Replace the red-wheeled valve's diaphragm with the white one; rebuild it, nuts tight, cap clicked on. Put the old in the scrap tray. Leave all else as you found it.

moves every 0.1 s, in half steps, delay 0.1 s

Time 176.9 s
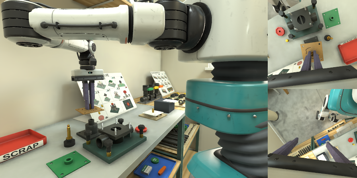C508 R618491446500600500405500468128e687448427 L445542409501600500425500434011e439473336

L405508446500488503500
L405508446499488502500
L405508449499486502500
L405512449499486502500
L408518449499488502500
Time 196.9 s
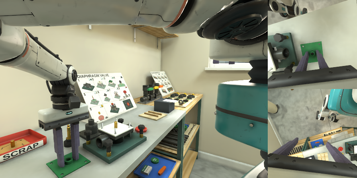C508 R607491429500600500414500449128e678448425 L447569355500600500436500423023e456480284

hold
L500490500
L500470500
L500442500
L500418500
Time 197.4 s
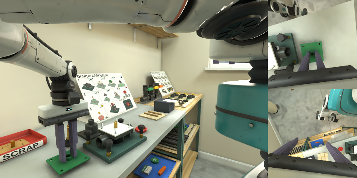C508 R607491429500600500414500449128e678448425 L447565355500600500436500423022e456479283

L503408503e499474492
L511412509e499478502
L524430522
L545456539
L561472555
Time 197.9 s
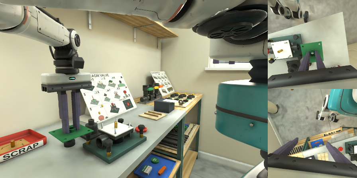C508 R607491429500600500414500449128e678448425 L451543358500600501436500423022e456474282

L575480563
L581484568
L581486568
L574490565
L566496556e502498574
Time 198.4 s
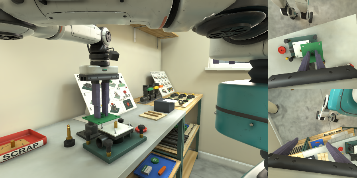C508 R607491429500600500414500449128e678448425 L471538376499600500436500423022e453475301

L550512543e505500558
L530530527
L514534511
L503526503
L500514500
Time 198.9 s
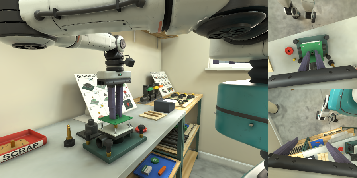C508 R607491429500600500414500449128e678448425 L481544384500600500436500423022e453477314

L500506500
hold
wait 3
L500502500
L500506500
L500508500
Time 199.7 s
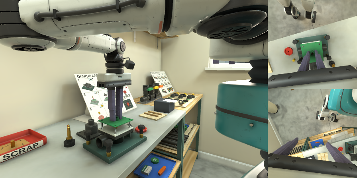C508 R607491429500600500414500449128e678448425 L481545384500600500436500423022e453478314

L500510500
L500510500
L500510500
L500510500
L500510500
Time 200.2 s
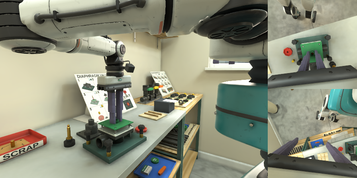C508 R607491429500600500414500449128e678448425 L481548384500600500436500423022e453479314

L500510500
L500510500
L498510499
L498510499
L500510500
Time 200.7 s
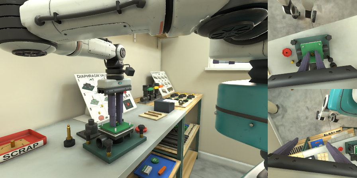C508 R607491429500600500414500449128e678448425 L481551384500600500436500424022e453480314

L500508500
hold
L500500500500500500516
hold
hold
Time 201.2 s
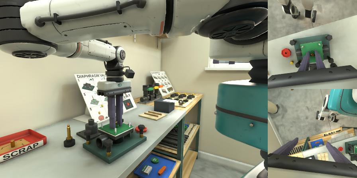C508 R607491429500600500414500449128e678448425 L481552384500600500436500423022e453480314

hold
hold
hold
L500482500
L498460499
L493444499
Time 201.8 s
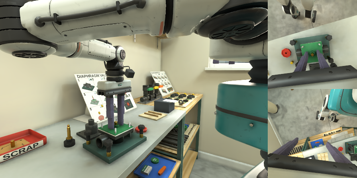C508 R607491429500600500414500449128e678448425 L481551384500600500436500423038e453480314

L484440500500500500518
L463458501
L439482499e498486486
L417502497e498492480
L404512497e498496480
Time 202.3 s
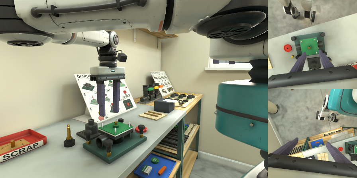C508 R607491429500600500414500449128e678448425 L473539384500600500436500423056e453475312

L399516498
L398514500
L403514499
L410514500
L433520500
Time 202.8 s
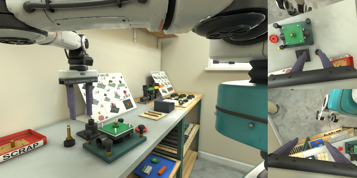C508 R607491429500600500414500449128e678448425 L446543383501600500436501423056e453476308

L459524500
L480522499
L493516499
hold
hold
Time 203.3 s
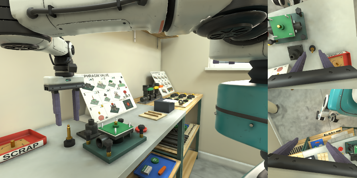C508 R607491429500600500414500449128e678448425 L436548383500600500436500423056e453478310

L500500500
hold
L500504500
L502520501
L502540501
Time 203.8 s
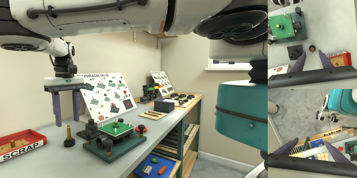C508 R607491429500600500414500449128e678448425 L436549383500600500436500423056e453478310

L500560500
L500572500
L500570500
L500556500e502514510
L500538500
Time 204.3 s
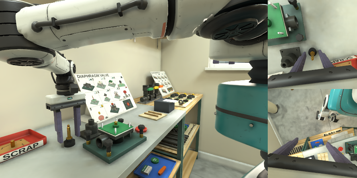C508 R607491429500600500414500449128e678448425 L436566383500600500436500423056e454484311

L499520502
L500510500
hold
hold
L500500500500500500475
hold
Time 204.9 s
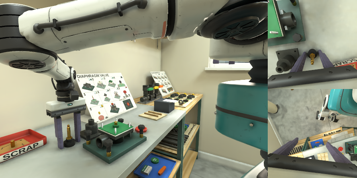C508 R607491429500600500414500449128e678448425 L436570383500600500436500423056e454485312

hold
hold
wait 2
L500496500
L500482500
L500460500
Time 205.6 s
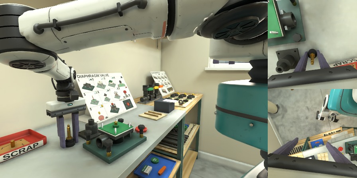C508 R607491429500600500414500449128e678448425 L436570383500600500436500424040e454485312

L503436500
L510420500
L528422500
L550432502
L571450501
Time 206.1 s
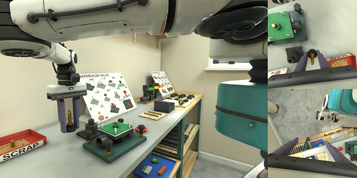C508 R607491429500600500414500449128e678448425 L439553383500600501436500423040e453480309

L587464501e498482499
L594472501
L596474503
L596474503
L591474502
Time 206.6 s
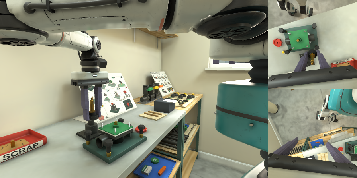C508 R607491429500600500414500449128e678448425 L461543384499600501436500423040e453476309

L577486500
L560500502
L538520500
L520530501
L507528501
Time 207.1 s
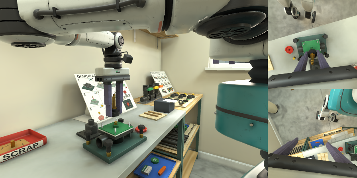C508 R607491429500600500414500449128e678448425 L480541384499600500436500423040e453477314

L503518500
L500508500
hold
hold
L498500499
L498502499
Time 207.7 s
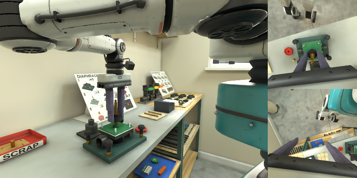C508 R607491429500600500414500449128e678448425 L481546384500600500436500423040e453478314

L500506500
L500508500
L500510500
L500510500
L500510500
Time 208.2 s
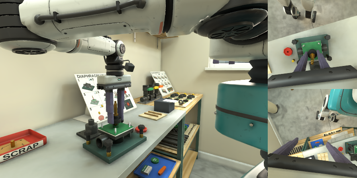C508 R607491429500600500414500449128e678448425 L481547384500600500436500423040e453479314

L500510500
L500508500
hold
L500500500500500500517
L500500500
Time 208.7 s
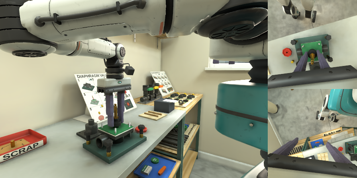C508 R607491429500600500414500449128e678448425 L481550384500600500436500423040e453480314

hold
hold
hold
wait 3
L500482500
L500460500e499480502
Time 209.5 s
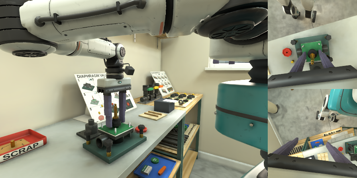C508 R607491429500600500414500449128e678448425 L481550384500600500436500423057e453480314

L500436500e499468504
L500420500
L500414500
L499418502
L492440507
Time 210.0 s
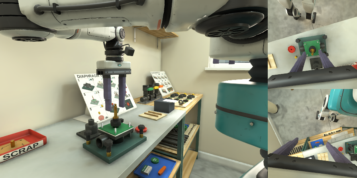C508 R607491429500600500414500449128e678448425 L481532384500600501436500423057e453473315

L482468513498500499483
L467502525
L455528533
L445548540
L437556547
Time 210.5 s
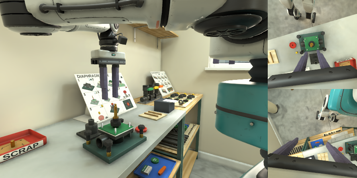C508 R607491429500600500414500449128e678448425 L474526389501600500436500423040e454471318

L435558548
L435558548e509516533
L437558547e511514537
L441554545e513514538
L458548533
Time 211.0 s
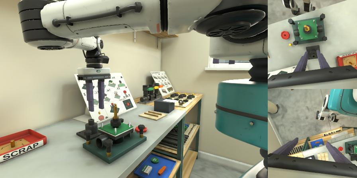C508 R607491429500600500414500449128e678448425 L457542402501600499436500423040e456476327

L475538518
L488528508
L496518505
L500508503
hold
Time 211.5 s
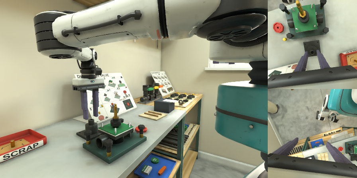C508 R607491429500600500414500449128e678448425 L450551407501600500436500423040e458480332

hold
L501512498
L500522500
L500526500
L500522500
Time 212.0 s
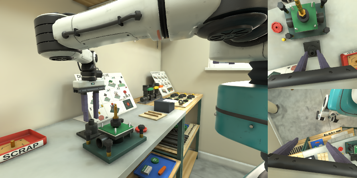C508 R607491429500600500414500449128e678448425 L450554407500600500436500423040e458481332

L500516500
L500510500
L500506500
L500502500
hold
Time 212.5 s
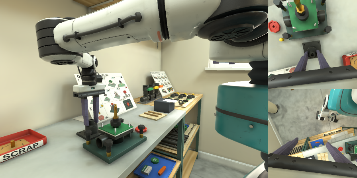C508 R607491429500600500414500449128e678448425 L450558407500600500436500423040e458483332

L500498500502500501475
hold
hold
hold
hold
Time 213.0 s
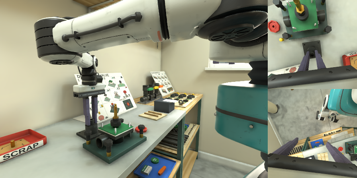C508 R607491429500600500414500449128e678448425 L450558407500600501436500423024e458483332

hold
L500498500
L500480500
L500456500
L502426501
L503406500
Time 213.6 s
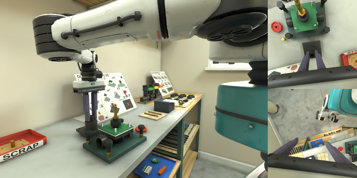C508 R607491429500600500414500449128e678448425 L450552406500600500436500424024e458481331

L505394497e497454500
Re504494498 L514396488e497452495
L533404475e494458479
L549416462
L560424454
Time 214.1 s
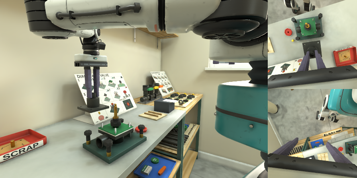C508 R607491429500600500414500449128e678448425 L456525403499600501436500423024e457470329

L569432450498500499500
L574446444
L576460443
L567482452
L553504460
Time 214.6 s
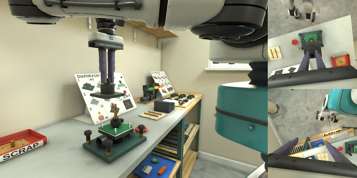C508 R607491429500600500414500449128e678448425 L474510389499600501436500423024e455465320

L533536475e495508483
L517562488
L508568496
L503560500
L500538500
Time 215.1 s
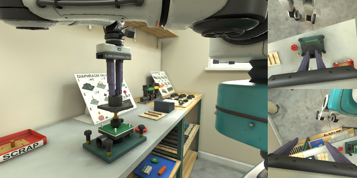C508 R607491429500600500414500449128e678448425 L481523384500600500436500423024e453468316

L500520500
L500508500
hold
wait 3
L500502500
L500504500
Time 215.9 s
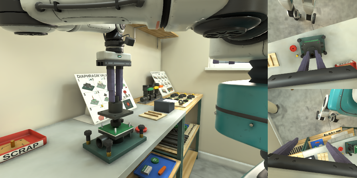C508 R607491429500600500414500449128e678448425 L481527384500600500436500423024e453471315

L498508499
L498510499
L500510500
L500508500
L502508501
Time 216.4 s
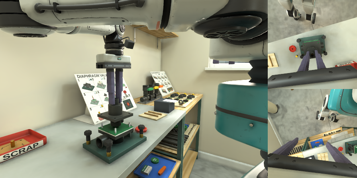C508 R607491429500600500414500449128e678448425 L481529384500600500436500423024e453472315

L500510500
L500510500
L500510500
L500508500
L500508500
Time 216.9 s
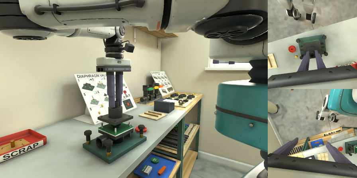C508 R607491429500600500414500449128e678448425 L481532384500600500436500423024e453473315

L500510500
L500510500
L500510500
L501510498
L501510498
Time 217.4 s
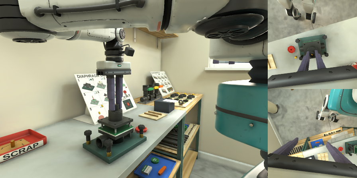C508 R607491429500600500414500449128e678448425 L481535384500600500436500423024e453474315

L500508500
L500508500
L500510500
L500510500
L500510500
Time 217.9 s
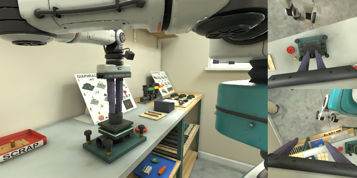C508 R607491429500600500414500449128e678448425 L481538384500600500436500423024e453475314

L500510500
L500506500
L500502500
L500502500500500500516
hold
